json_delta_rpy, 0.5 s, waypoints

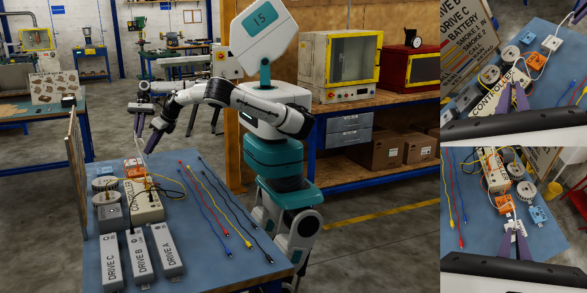R 553 -474 158, 28 47 -84, 89 -45 5, 12. L 536 -121 200, 48 -28 -83, -62 -78 -10, 12. Base. Camera 659 1348 720, -26 -90 -34, -95 29 -4

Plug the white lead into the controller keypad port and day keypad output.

{"right": {"position": {"x": 21.0, "y": 16.2, "z": -58.9}, "rotation": {"roll": 12.0, "pitch": -2.7, "yaw": -3.9}, "grip": 0.00}, "left": {"position": {"x": 20.3, "y": -40.4, "z": -78.0}, "rotation": {"roll": -11.7, "pitch": -5.6, "yaw": 5.9}, "grip": 0.00}, "base": {"forward": -0.1, "left": 0.0, "turn_left": 0.0}}
